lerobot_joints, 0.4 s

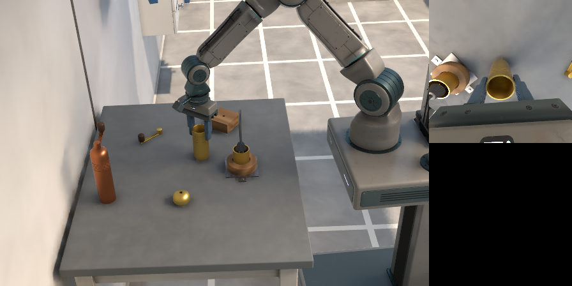R joints 39 42 40 100 -35 51 -35, 576 -97 91, 0 -1 -100, 79 -62 1, 49. Torso joints 549. Base. Camera 596 1477 1175, -3 -81 -58, -100 8 -5
{"j1.pos": 39.2, "j2.pos": 42.2, "j3.pos": 40.4, "j4.pos": 99.9, "j5.pos": -34.8, "j6.pos": 50.8, "j7.pos": -35.4, "grip.pos": 44, "t1.pos": 548.8, "forward.pos": 0.0, "left.pos": 0.0, "turn_left.pos": 0.0}

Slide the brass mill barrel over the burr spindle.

{"j1.pos": 41.1, "j2.pos": 37.2, "j3.pos": 43.1, "j4.pos": 100.3, "j5.pos": -31.1, "j6.pos": 54.7, "j7.pos": -37.3, "grip.pos": 35, "t1.pos": 548.9, "forward.pos": 0.0, "left.pos": 0.0, "turn_left.pos": 0.0}
